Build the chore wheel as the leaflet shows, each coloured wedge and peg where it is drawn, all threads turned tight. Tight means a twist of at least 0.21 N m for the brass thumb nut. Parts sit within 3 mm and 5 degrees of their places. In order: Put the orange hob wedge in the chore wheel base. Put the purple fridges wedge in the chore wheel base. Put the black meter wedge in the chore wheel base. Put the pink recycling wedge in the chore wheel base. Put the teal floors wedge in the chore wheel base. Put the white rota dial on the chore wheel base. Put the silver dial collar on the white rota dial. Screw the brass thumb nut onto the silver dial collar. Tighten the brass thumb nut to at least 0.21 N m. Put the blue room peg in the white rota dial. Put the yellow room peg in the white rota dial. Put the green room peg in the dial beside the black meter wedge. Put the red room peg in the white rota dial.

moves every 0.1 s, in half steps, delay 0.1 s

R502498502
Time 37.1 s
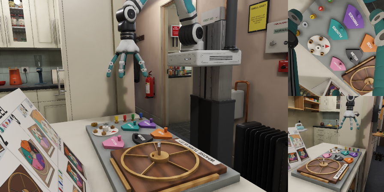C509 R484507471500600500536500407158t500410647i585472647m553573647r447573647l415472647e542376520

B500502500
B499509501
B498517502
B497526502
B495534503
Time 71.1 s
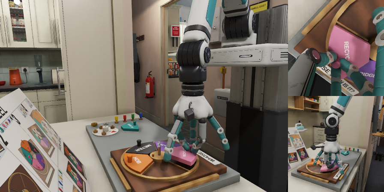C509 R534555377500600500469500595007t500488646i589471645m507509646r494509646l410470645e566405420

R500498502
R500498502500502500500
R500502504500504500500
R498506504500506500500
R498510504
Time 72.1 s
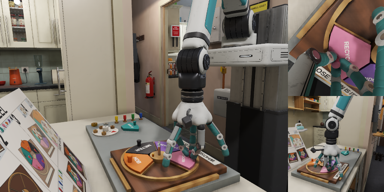C509 R534560378500600500472500596006t500488646i589471645m507509646r494509646l410470645e565408419

hold
Rt500506497m496496497r503495497
R500498502t500501500m499500500r500500501
Rt500499500m500501500r500501500
Rm500501500r500501500
Rt500499499m501501499r499501499
Rt500499499
Rt500495500i502499499m503504500r497505500l499500499
Rt500490500i512496493m505507500r494509500l488496493
Rt500492501i518494489r493511501l485495491
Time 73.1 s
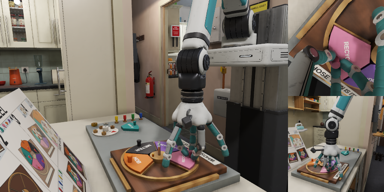C509 R534560377500600500472500596015t500484646i590471645m509512646r491512646l410470645e565408419

Ri518494488m503505501r496506501l485495490
R502494502t500498501i513496490m502503501l488496491
R502480504t500497501i508497493m502503501r499501501l491497493
R500462506t500498500m501502500l494498495
R490440524t500499500
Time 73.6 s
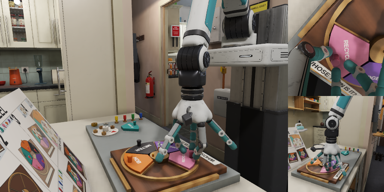C509 R534557378500600500472500596031t500476647i611464631m514518647r486519647l389464631e565407419

R478428548l499500499
R464436580500498500500i501500499l499500499
R452454606
R443470618500498500500l498499498
R441480622502496500500
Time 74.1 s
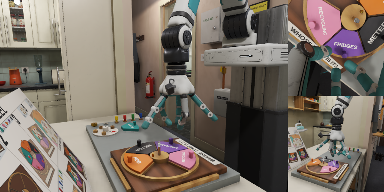C509 R524542397500600499471501596032t500475647i612464629m514519646r486519647l389464631e565394433

R441488622
R443494622502498500500l499500499
R443500622500496500500
R441502622
R441508622502498502500
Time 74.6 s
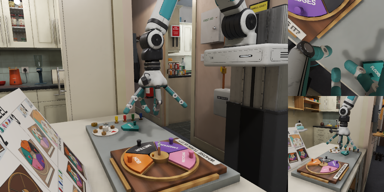C509 R508540430501600499468501595032t500476647i613464629m514519646r486519647l387463629e557390451

R441514620502498502500
R443526616
R447536610502498500500
R460548588
R470554562502498502500
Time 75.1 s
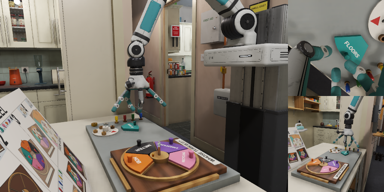C509 R493547461501600499466501594032t500476647i613464629m514519646r486519647l387463629e546395468

R484550534
R496538514
R500518504
R502504502
hold
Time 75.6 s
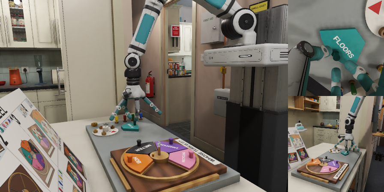C509 R489557468500600500465500594032t500476647i613464629m514519646r486519647l387463629e538404472

hold
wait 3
R500498498
hold
R502500500
hold
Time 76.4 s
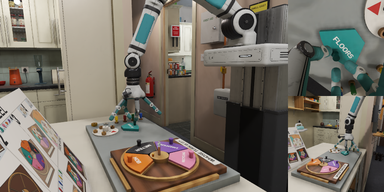C509 R489557467500600500465500594032t500476647i613464629m514519646r486519647l387463629e538404472

hold
R504500508t500504500m498498501r503496500
R504502514t500505500m497496501r503495500
R504512512t500505500m497496500r504495499
R502522506t500505500m496495499r504495499
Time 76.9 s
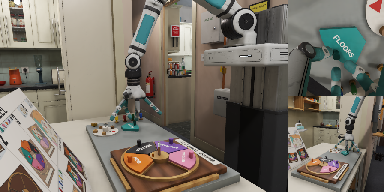C509 R490557469500600500465500594027t500478647i613464629m513518647r488517647l387463629e538405473

R502526502t500505500m496495500r504495500
R502526500t500505500m497495500r503496500
R502516500t500505500m497495500r503496500
Rt500505500m496495500r503495500
Rt500505500m496495500r503495500
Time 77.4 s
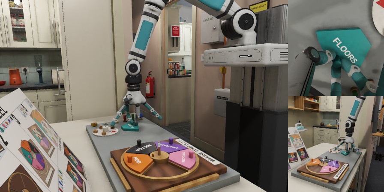C509 R490564469500600500465500594012t500486647i613464629m508511647r492511647l387463629e535409473

Rt500500499m499499499r504495499
Rt500506496i499500501m496495496r503496496l501500501
Rt500511493i496501504m494492493r506493493l505501504
Rt500514492i494502505m493491493r506493493l506502505
Rt500511494i494502505m495493495r505494496l506502505
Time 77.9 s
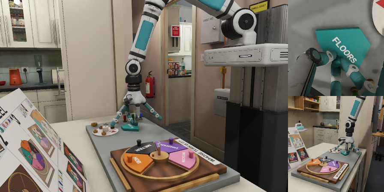C509 R490564469500600500465500594007t500487647i612464630m507509647r494508647l388463630e535409473

R500494502i494502505m495492495l506502505
R500480502i494502505l506502505
R502462500500498500500i494502504l506502505
R504436494500492500500i494502504l506502504
R506416486500484500500i494502504l506502504
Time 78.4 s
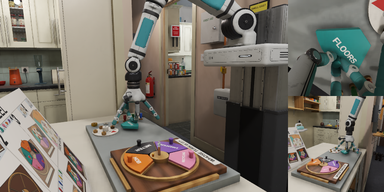C509 R490560469500600500465500594007t500488646i603467638m507510647r494508647l397466638e537406473

R508412464500460500500i493502504r505493495
R514426444500434498500t500511494i493502504m494490494l505502503
R516454432500422498500t500513493i494502503m494489493r506491494
R516480428500418500500i494502503m493489493
R516494426498416500500t500513492l503501501
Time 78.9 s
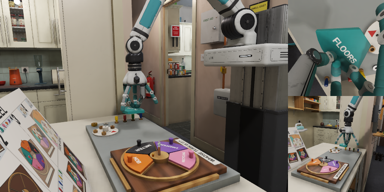C509 R492540458500600500427500568006t500488647i593470643m507509647r494508647l405469643e548393467

R518498428498414500500
R518498430500414500500l503501501
R518498428500416500500r507491493l503501501
R516498428498416500500
R516498428498416500500
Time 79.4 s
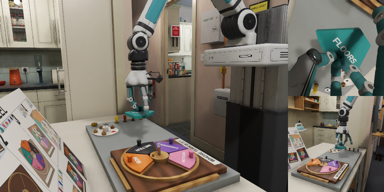C509 R497540437500600500400500493006t500488646i589471645m507510647r494508646l409471644e551393457

R516498430500416500500
R516498430500416500500
R516498428500416500500
R518498428498416500500m494488493r506491494
R518498430498416500500
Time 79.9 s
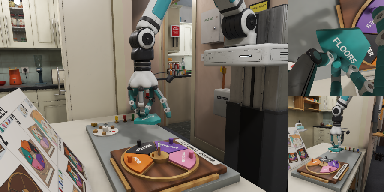C509 R501540416500600501436500423006t500488646i589471645m507510647r494508646l411471645e554395446

R516498430500416500500
R516496428500414500500
R518498430498414498500
R516498430498416500500
R516498430498416500500
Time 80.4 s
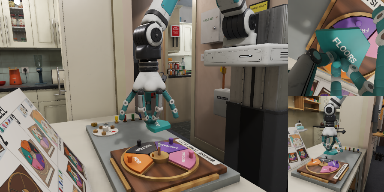C509 R506540396500600500513500401006t500488646i589471645m507509647r494508646l411471645e557398436

R518498430500416500500
R516496430500416500500
R516498428498416500500
R516500428498416500500
R516514430498416500500
